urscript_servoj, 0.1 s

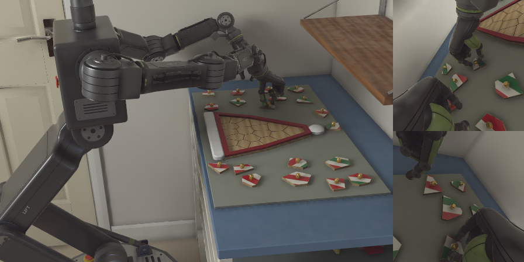R joints 80 -16 -92 34 61 -52 40, 629 150 30, -1 0 -100, 94 34 -1, 10, tips 15 29 124, 15 64 126, 6 44 74, -10 40 66, -22 39 59. L joints 55 37 -28 65 73 -81 -43, 603 308 73, 0 -1 -100, -65 76 -1, 11, tips 15 -28 125, 15 -65 126, 6 -43 74, -10 -40 66, -22 -39 60. Torso joints 345. Base. Camera -10 -1425 757, 20 87 -44, 97 -25 -4
servoj([1.3937, -0.2808, -1.6117, 0.5895, 1.0681, -0.9026, 0.6970]) # right
rq_move(229) # right
set_thumb([0.015, 0.029, 0.124]) # right
set_index([0.015, 0.064, 0.126]) # right
set_middle([0.006, 0.044, 0.074]) # right
set_ring([-0.010, 0.040, 0.066]) # right
set_little([-0.022, 0.039, 0.059]) # right
servoj([0.9664, 0.6538, -0.4915, 1.1260, 1.2703, -1.4155, -0.7451]) # left
rq_move(226) # left
set_thumb([0.015, -0.028, 0.125]) # left
set_index([0.015, -0.065, 0.126]) # left
set_middle([0.006, -0.043, 0.074]) # left
set_ring([-0.010, -0.040, 0.066]) # left
set_little([-0.022, -0.039, 0.060]) # left
set_torso([0.345])
set_base([0.000, 0.000, 0.0000])

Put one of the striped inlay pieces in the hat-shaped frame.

servoj([1.3940, -0.2810, -1.6119, 0.5899, 1.0671, -0.9021, 0.6982]) # right
rq_move(248) # right
set_thumb([0.015, 0.034, 0.124]) # right
set_index([0.016, 0.058, 0.126]) # right
set_little([-0.021, 0.039, 0.060]) # right
servoj([0.9656, 0.6528, -0.4916, 1.1260, 1.2761, -1.4206, -0.7554]) # left
rq_move(224) # left
set_thumb([0.015, -0.027, 0.125]) # left
set_middle([0.006, -0.043, 0.075]) # left
set_ring([-0.010, -0.040, 0.067]) # left
set_little([-0.021, -0.039, 0.060]) # left
set_base([0.000, 0.000, -0.0003])
